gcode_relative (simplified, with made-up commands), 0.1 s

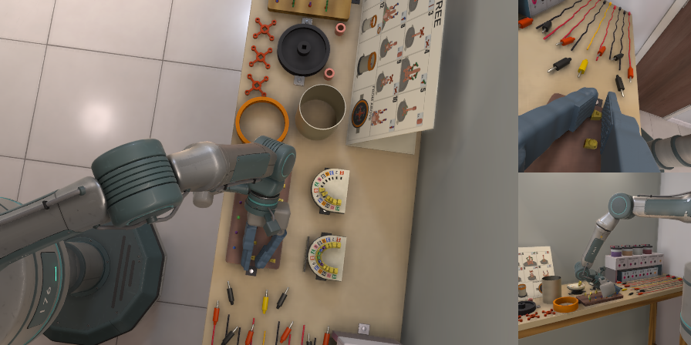R 558 105 34, -7 -85 -52, -99 1 12, 11. Base. Camera 559 135 1301, 0 13 -99, 99 13 1

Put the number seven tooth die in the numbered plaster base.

G91 G1 X0.1 Y0.0 Z1.4 A0.0 B0.0 C0.0 S9.2
